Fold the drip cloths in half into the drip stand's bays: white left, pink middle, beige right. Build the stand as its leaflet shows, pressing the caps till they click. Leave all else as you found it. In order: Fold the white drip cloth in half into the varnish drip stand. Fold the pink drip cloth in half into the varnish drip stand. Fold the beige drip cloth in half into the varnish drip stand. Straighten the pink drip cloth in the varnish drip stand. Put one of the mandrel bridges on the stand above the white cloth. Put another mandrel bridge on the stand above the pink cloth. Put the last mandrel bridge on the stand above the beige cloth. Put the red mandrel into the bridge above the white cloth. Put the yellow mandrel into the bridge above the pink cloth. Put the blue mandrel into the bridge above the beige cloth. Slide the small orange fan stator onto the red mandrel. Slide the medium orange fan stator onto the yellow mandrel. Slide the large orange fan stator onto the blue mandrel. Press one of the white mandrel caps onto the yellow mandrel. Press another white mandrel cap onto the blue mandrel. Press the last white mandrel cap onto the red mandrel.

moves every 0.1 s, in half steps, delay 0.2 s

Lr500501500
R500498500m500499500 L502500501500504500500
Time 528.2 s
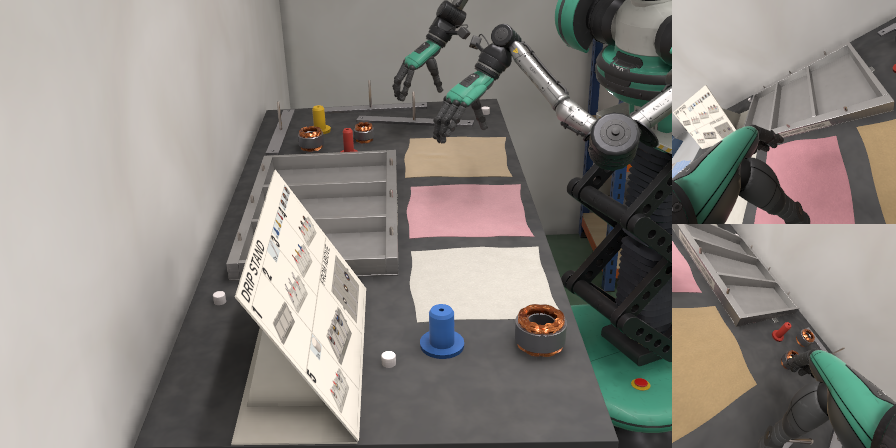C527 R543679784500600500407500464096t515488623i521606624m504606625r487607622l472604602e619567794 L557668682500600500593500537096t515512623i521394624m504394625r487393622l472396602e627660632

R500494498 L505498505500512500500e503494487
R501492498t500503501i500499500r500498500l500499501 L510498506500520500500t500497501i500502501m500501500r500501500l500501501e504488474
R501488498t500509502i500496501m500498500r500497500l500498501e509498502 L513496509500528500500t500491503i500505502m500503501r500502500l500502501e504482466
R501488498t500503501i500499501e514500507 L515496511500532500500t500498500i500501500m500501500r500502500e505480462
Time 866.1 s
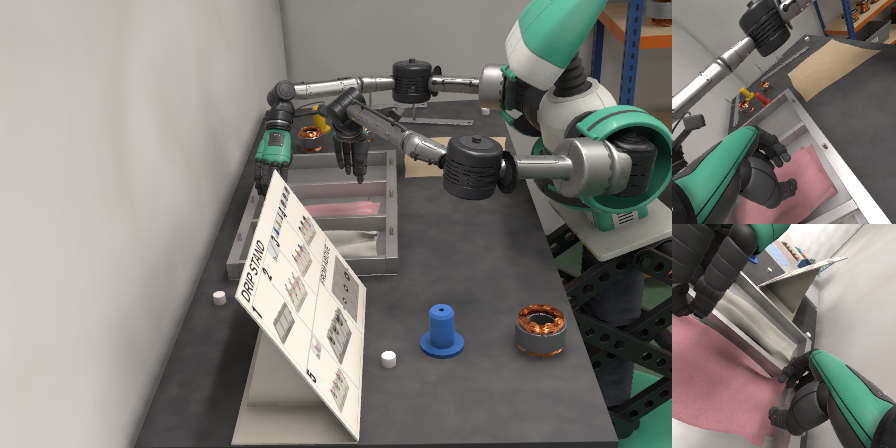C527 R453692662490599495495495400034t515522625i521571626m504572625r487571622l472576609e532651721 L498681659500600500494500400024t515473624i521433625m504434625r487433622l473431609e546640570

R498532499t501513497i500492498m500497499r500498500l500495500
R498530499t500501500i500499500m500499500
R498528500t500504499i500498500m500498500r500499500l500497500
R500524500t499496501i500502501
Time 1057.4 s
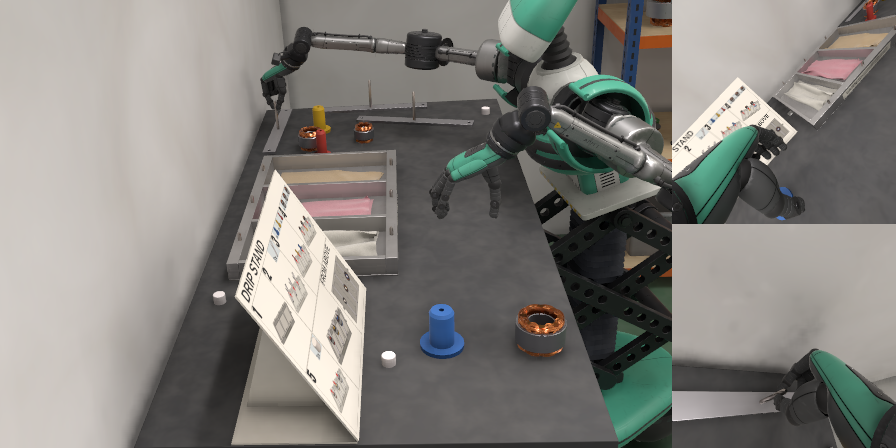C527 R439689807500600500416500554000t515539623i517556624m507545563r490542556l478542551e545648782 L545660568500600500595500469071t515496625i522411626m504410626r487410622l473408608e638654560

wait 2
R500494500
R500490500
R500486500
R502482500
R501478498
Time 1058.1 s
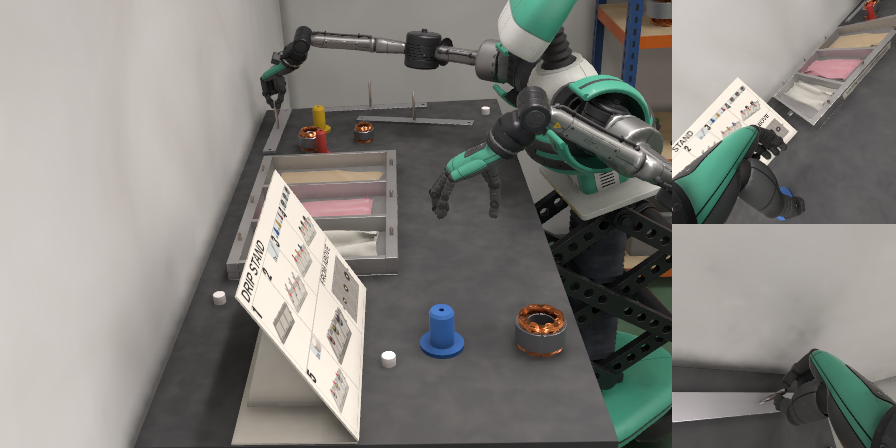C527 R439688807500600500416500554000t515539623i517556624m507545563r490543556l478542551e544648781 L544660568500600500595500469071t515496625i522411626m504410626r487410622l473408608e638654560

R501476498
R502478500
R502480500
R502480500
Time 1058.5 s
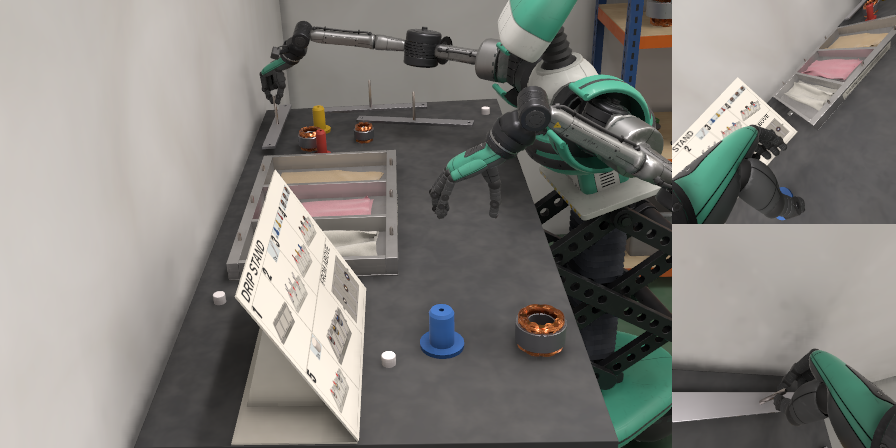C527 R439684807500600500416500554000t516539623i517556624m507545563r490543556l478542551e544646781 L545660568500600500595500469071t515496625i522411626m504410626r487410622l473408608e638654560

R504480499
R504480501
R504480501
R504480499
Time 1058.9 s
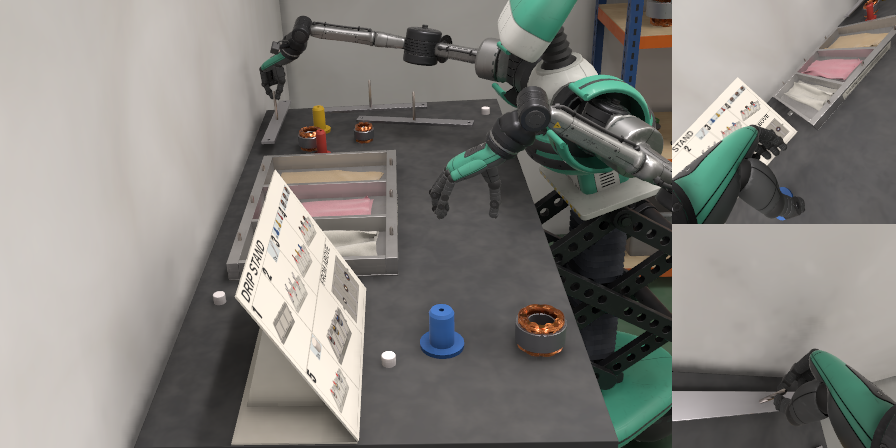C527 R440681807500600500416500554000t516539623i517556624m507545563r490543556l478542551e544645781 L545660568500600500595500469071t515496625i522411626m504410626r487410622l473408608e638654560

R504482499
R502484500
R502488500
R502492500
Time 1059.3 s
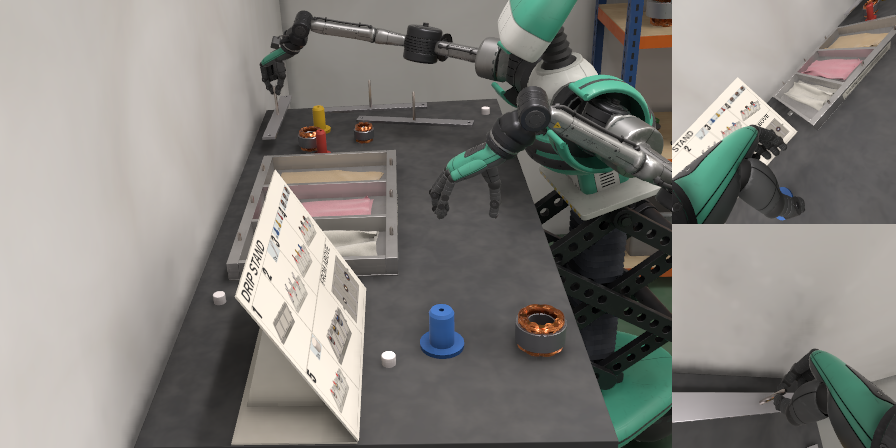C527 R440677807500600500416500554000t516539623i517556624m507545563r490543556l478542551e544643780 L545660568500600500595500469071t515496625i522411626m504410626r487410622l473408608e638654560

hold
hold
R502496500
hold
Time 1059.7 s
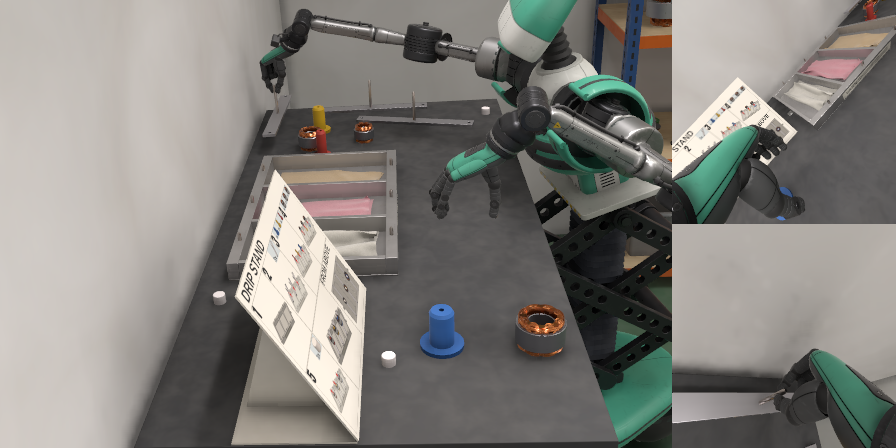C527 R440677807500600500416500554000t516539623i517556624m507545563r490543556l478542551e544643780 L545660568500600500595500469071t515496625i522411626m504410626r487410622l473408608e638654560

hold
hold
hold
hold
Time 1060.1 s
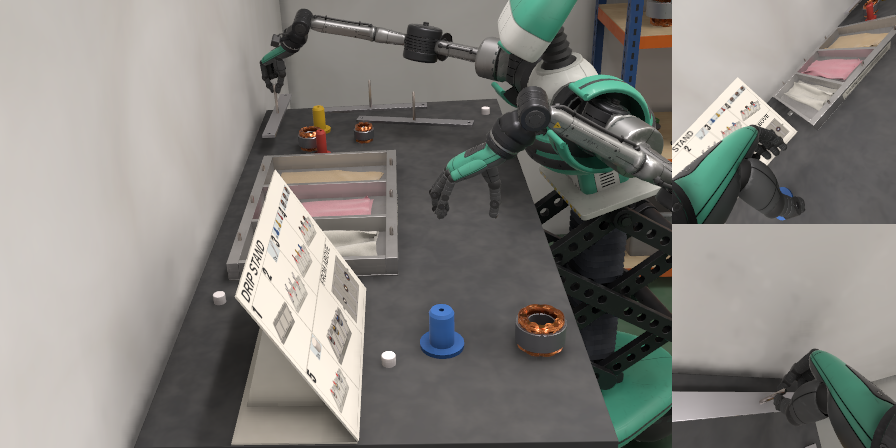C527 R440677807500600500416500554000t516539623i517556624m507545563r490543556l478542551e544643780 L545660568500600500595500469071t515496625i522411626m504410626r487410622l473408608e638654560

R501496498
hold
R502496500
hold
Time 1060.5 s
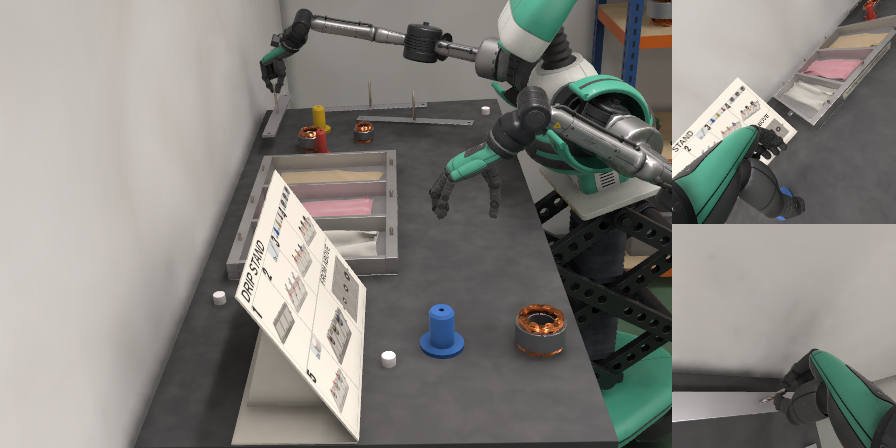C527 R440677807500600500416500554000t516539623i517556624m507545563r490543556l478542551e544643781 L545660568500600500595500469071t515496625i522411626m504410626r487410622l473408608e638654560

R502494500
R506482499
R509466496e503480505
R514450490
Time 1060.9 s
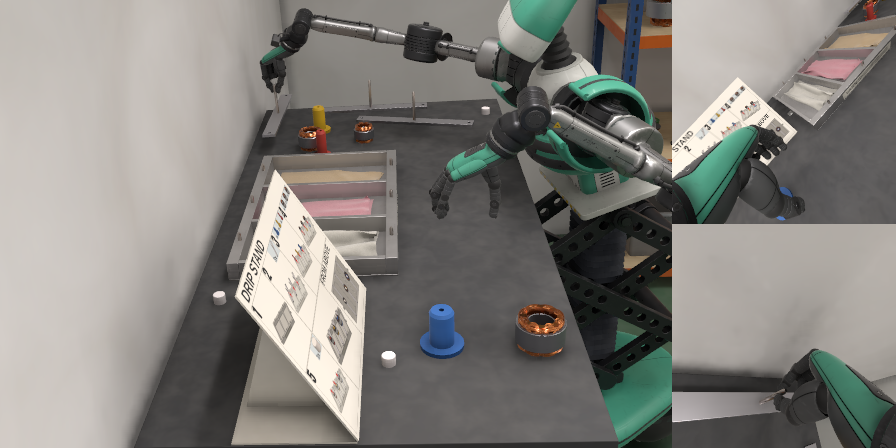C527 R441676807500600500416500554000t516539623i517556624m507545563r490543556l478542551e544643781 L544660568500600500595500469071t515496625i522411626m504410626r487410622l473408608e638654560

R519440485
R523446478500498498500
R527458470500492498500
R528472464500486500500
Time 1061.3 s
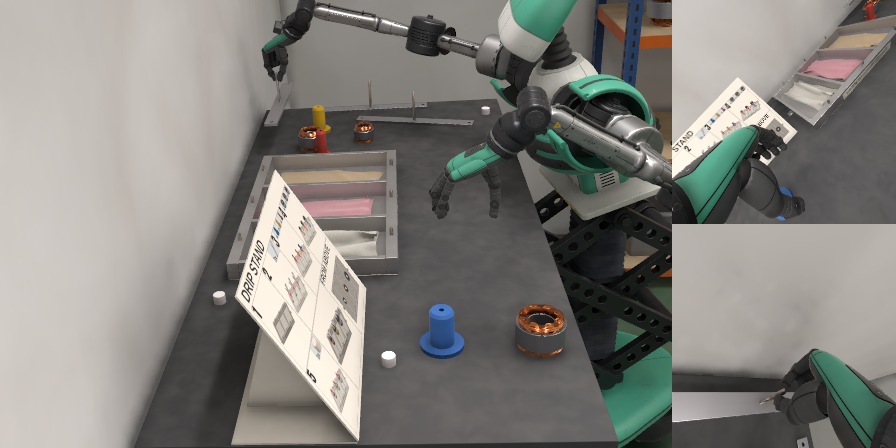C527 R444666805500600500416500554000t516539623i517556624m507545563r490543556l478542551e547639783 L545660568500600500595500469071t515496625i522411626m504410626r487410622l473408608e639654560

R529484460500482500500
R529490451500480498500
R529492445498478499500
R526492442498478500500e522500523
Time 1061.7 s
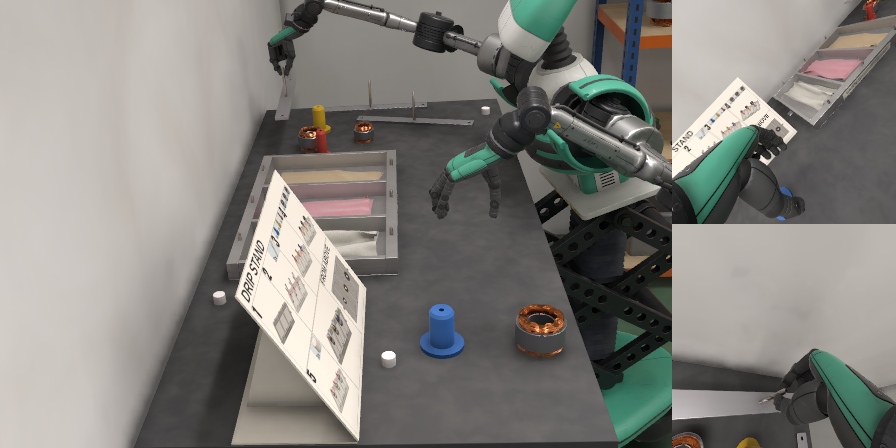C527 R449661797500600501411500545000t516539623i517556624m507545563r490543556l478542551e552639790 L545660568500600500595500469071t515496625i522411626m504410626r487410622l473408608e639654560

R526494442500480500500
R524496442500480498500
R523496445500478498500
R521498445498478500500t503515494
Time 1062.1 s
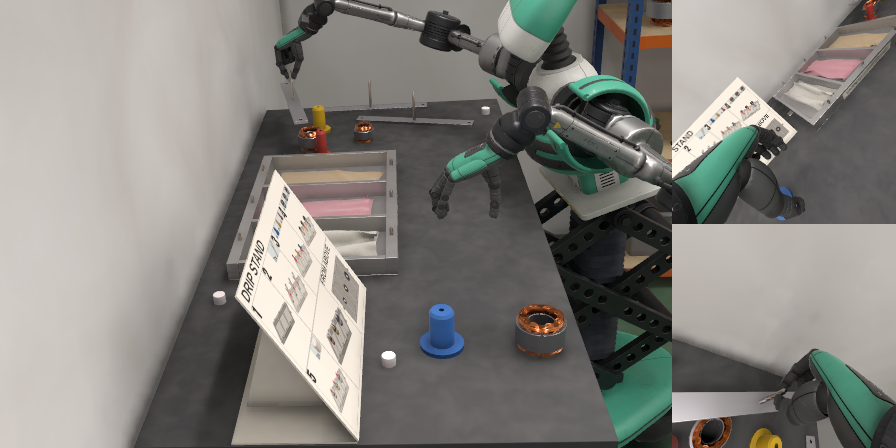C527 R455660784500600501405499531000t516539623i517556624m507545563r490543556l478542551e557640795 L545660568500600500595500469071t515496625i522411626m504410626r487410622l473408608e638654560

R520496447498480500500
R520496447500480498500
R519496446500478498500
R517496444500478500500
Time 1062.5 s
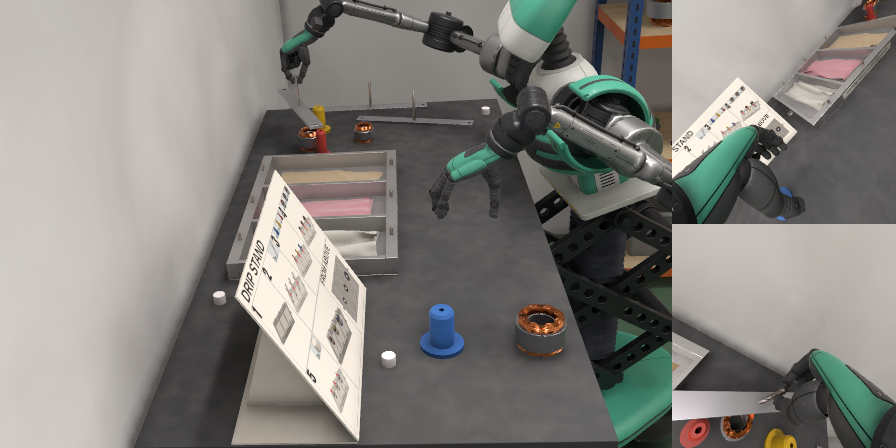C527 R460660771500600500401500513000t516539623i517556624m507545563r490543556l478542551e559641797 L545660568500600500595500469071t515496625i522411626m504410626r487410622l473408608e638654560

R517496446498480500500e502496501
R517498446498480500500e500494500
R517496444500478500500
R514496443500478500500
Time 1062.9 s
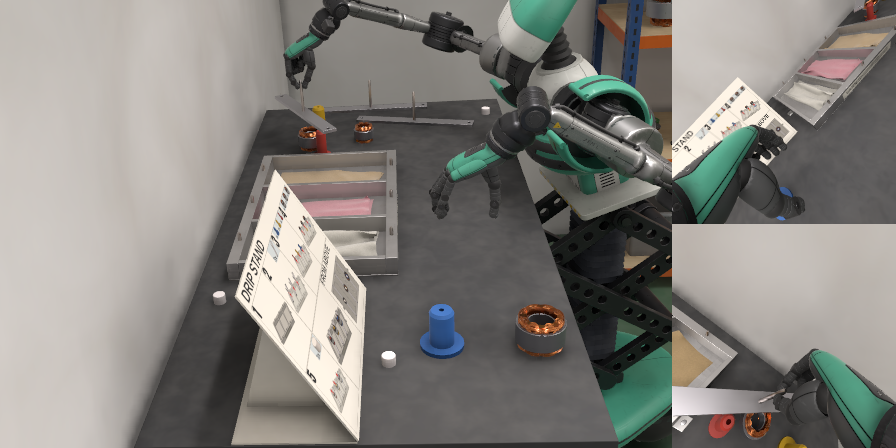C527 R463660760500600500400500498000t516539623i517556624m507545563r490543556l478542551e560641797 L545660568500600500595500469071t515496625i522411626m504410626r487410622l473408608e638654560

R514496443500480500500
R516498442500480500500
R514496443500480500500
R514496441498478500500
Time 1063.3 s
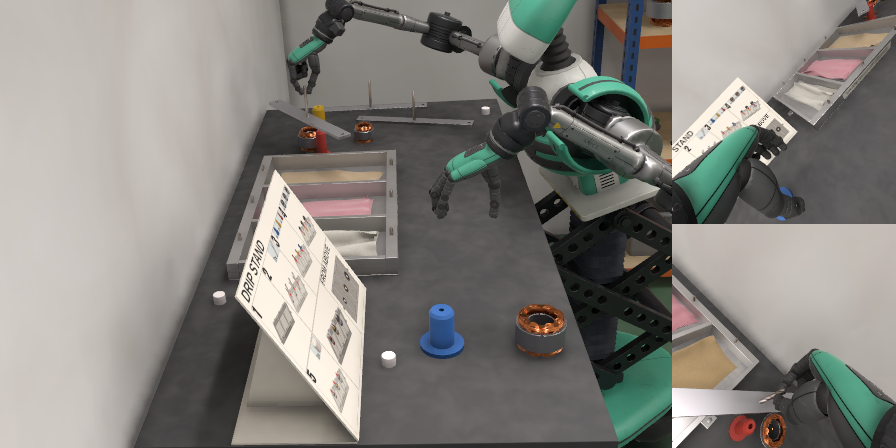C527 R466661747500600501402500482000t516539623i517556624m507545563r490543556l478542551e558641796 L545660568500600500595500469071t515496625i522411626m504410626r487410622l473408608e638654560

R513498439498478500500
R513498439500480500500e486494485
R514496434500482498500e482490480
R514496432500482500500e482492480
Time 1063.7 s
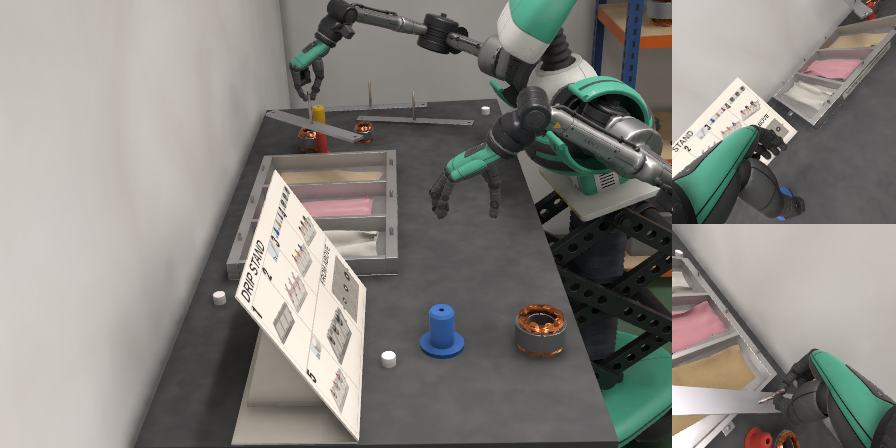C527 R469661734500600500406500467000t516539623i517556624m507545563r490543556l478542551e555641793 L544660568500600500595500469071t515496625i522411626m504410626r487410622l473408608e638654560

R514500432500482500500e482496480
R512498433498482500500
R510496433498482500500
R512498433500482500500
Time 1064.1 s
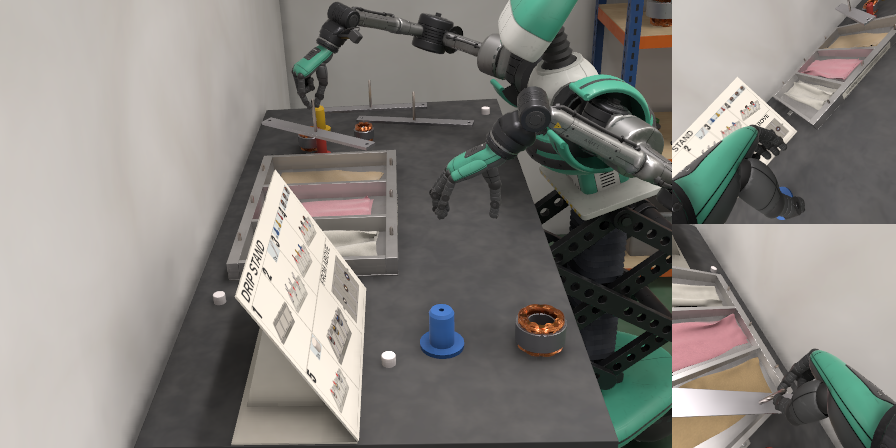C527 R472661719500600500411500454000t517539623i517556624m507545563r490543556l478542551e551639788 L545660568500600500595500469071t515496625i522411626m504410626r487410622l473408608e639654560

R511498431500482500500
R509498432500482500500
R509500432498484500500e479492466
R509500432498484500500
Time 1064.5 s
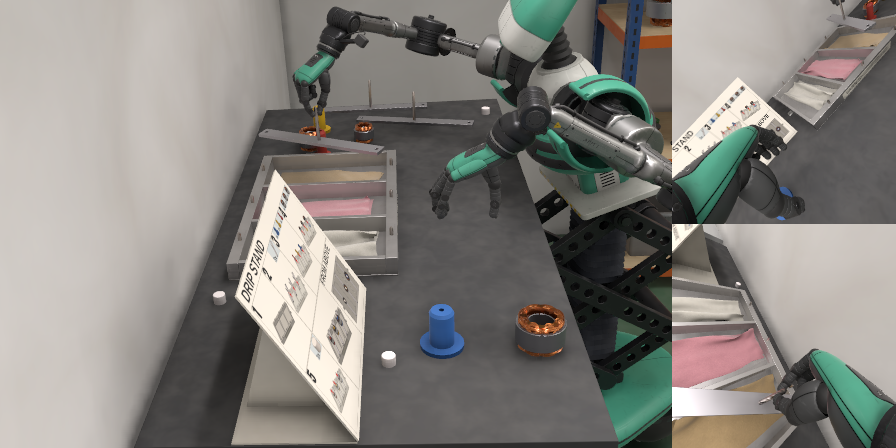C527 R474661707500600500417500444000t517539623i517556624m507545563r490543556l478542551e547639783 L545660568500600500595500469071t515496625i522411626m504410626r487410622l473408608e639654560

R510498433500482500500
R509498432500482500500
R509498432500484500500
R509498432498484500500
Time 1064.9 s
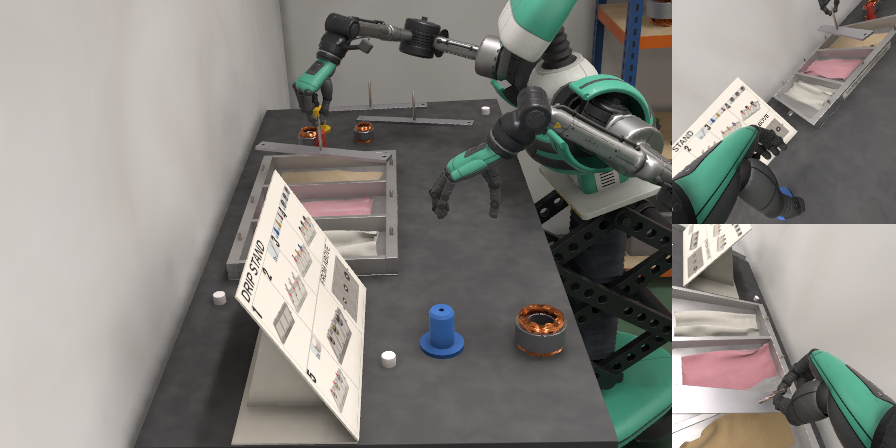C527 R476661690501600500426501433000t517539623i517556624m507545563r490543556l478542551e541638773 L545660568500600500595500469071t515496625i522411626m504410626r487410622l473408608e639654560

R509498432499482502500e485494458
R508498434500484502500t501515494i502485494
R507498432500486500500
R509498432498486500500
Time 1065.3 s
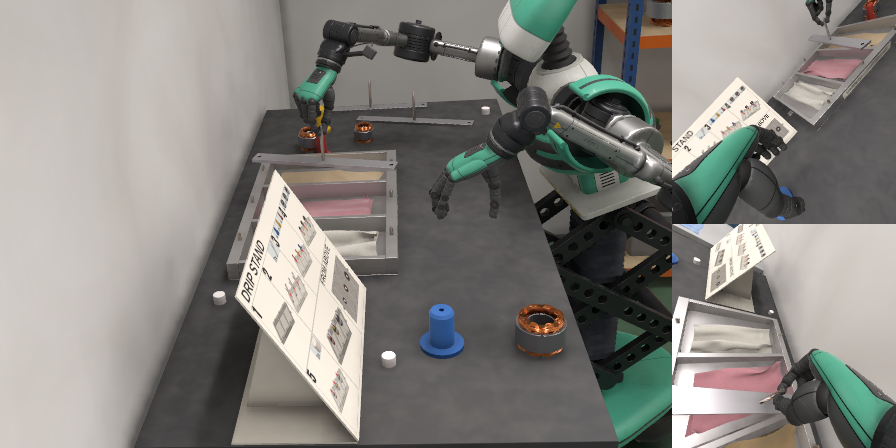C527 R477662677500600500434500425000t517539623i517556624m507545563r490543556l478542551e538638765 L545660568500600500595500469071t515496625i522411626m504410626r487410622l473408608e639654560

R509498432498486500500
R507498432500486500500
R507498432500486500500
R509498432499486502500e495494441
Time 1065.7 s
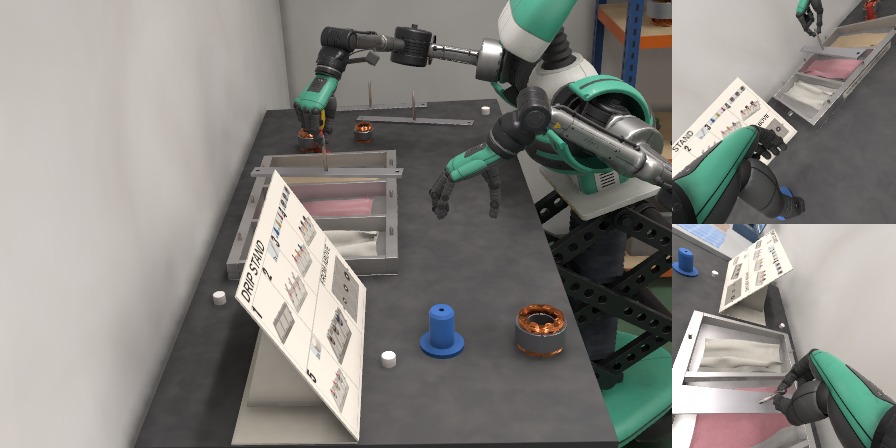C527 R479662660501600500444501417000t516539623i516556624m507545563r490543556l478542551e534637750 L545660568500600500595500469071t515496625i522411626m504410626r487410622l473408608e638654560

R507498432499486502500e499494438
R507498432500486500500e503496433
R508498434500488500500e508496436
R507498447498490500500
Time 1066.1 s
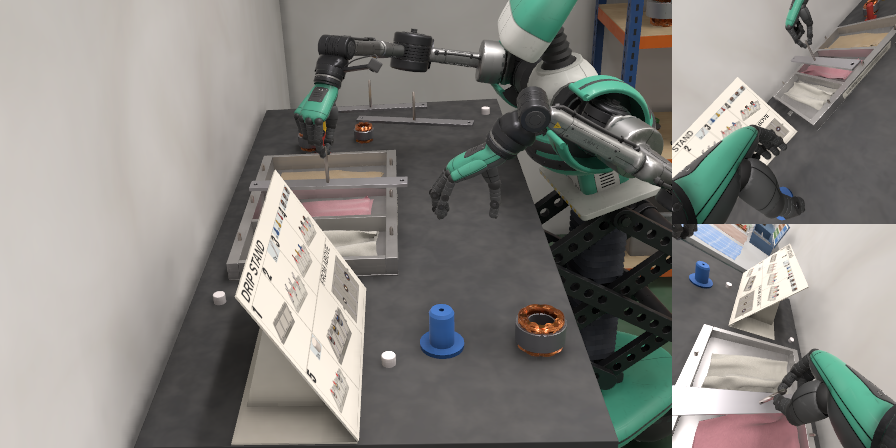C527 R481662645501600500453501412000t516539623i516556624m507545563r490543556l478542551e534636736 L545660568500600500595500469071t515496625i522411626m504410626r487410622l473408608e638654560

R503498464499492502500
R502498483
hold
R500496500
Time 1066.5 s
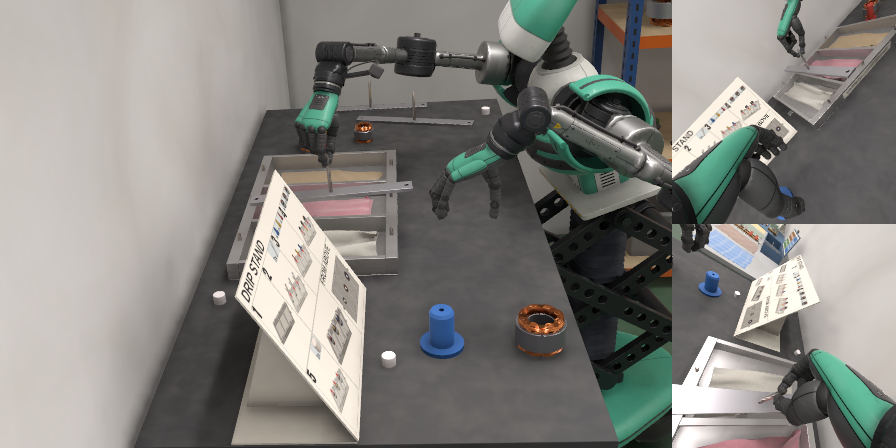C527 R482663637500600500458500409000t516539623i516556624m507545563r490543556l478542551e535636727 L545660568500600500595500469071t515496625i522411626m504410626r487410622l473408608e639654560

hold
hold
hold
B501504497
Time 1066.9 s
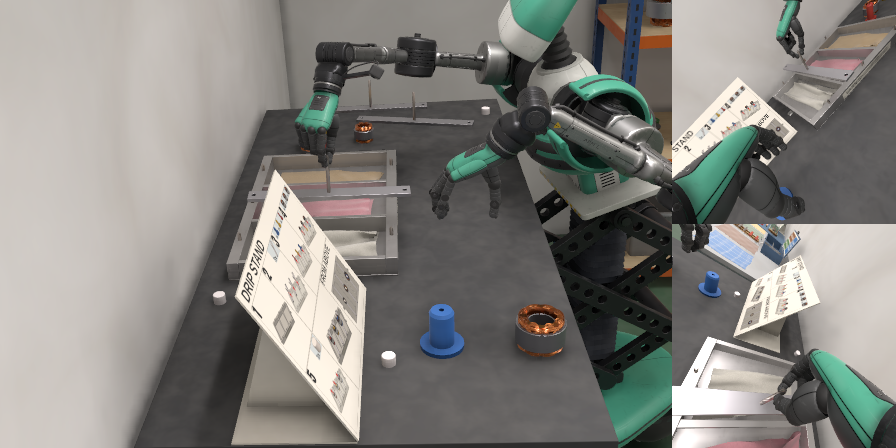C527 R481662637500600500458500409000t516539623i516556624m507545563r490543556l478542551e535636727 L545660568500600500595500469071t515496625i522411626m504410626r487410622l473408608e639654560

B506515490
B511530481
R498502490t500515494 B515542473
B517546470
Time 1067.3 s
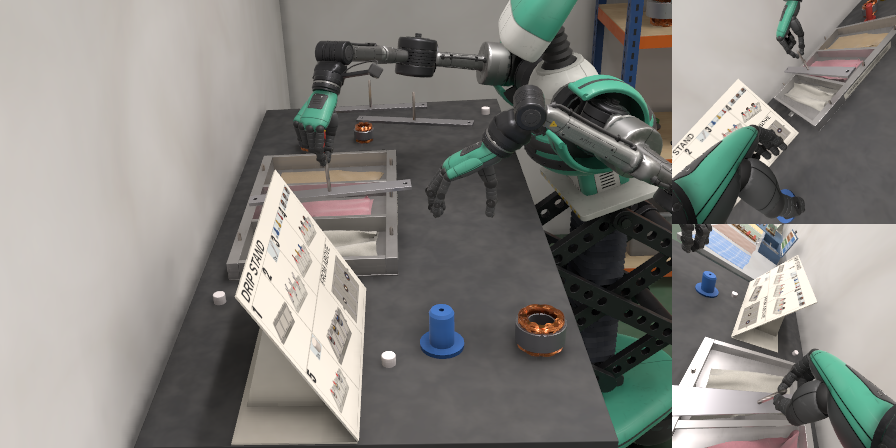C527 R479662636500600499455499411000t516539623i516556624m507545563r490543556l478542551e535636723 L540659566500600499594500466071t515496625i522411626m504410626r487410622l473408608e633654554

B517543472
B513533478
B507519487
hold
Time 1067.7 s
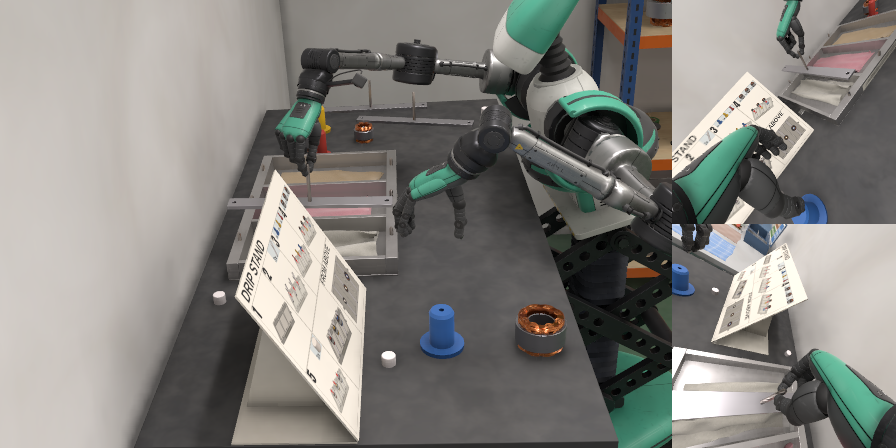C527 R471663628500600500449500414000t515539623i516556624m507545563r490543556l478542551e534636715 L526661553500600500591500459071t515496625i521411626m504410626r487410622l473408608e621654539

hold
R505494505500500500500
hold
hold
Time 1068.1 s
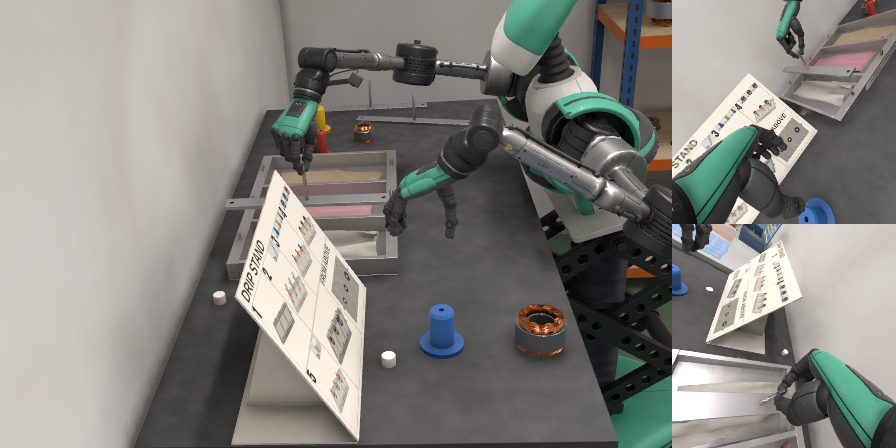C527 R470662629500600500447500415000t515539623i516556624m507545563r490543556l478542551e533636712 L524660553500600500591500458071t515496625i521410626m504410626r487410622l473408608e616654534

R500498498
hold
hold
hold
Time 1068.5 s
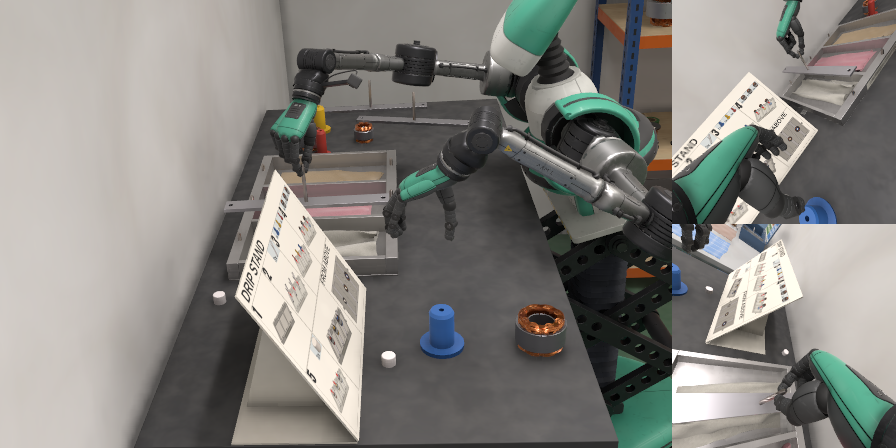C527 R469662628500600500448500415000t515539623i516556624m507545563r490543556l478542551e533636711 L524660553500600500591500458071t515496625i521410626m504410626r487410622l473408608e616654534

hold
R501498498
R505498495
R506500492
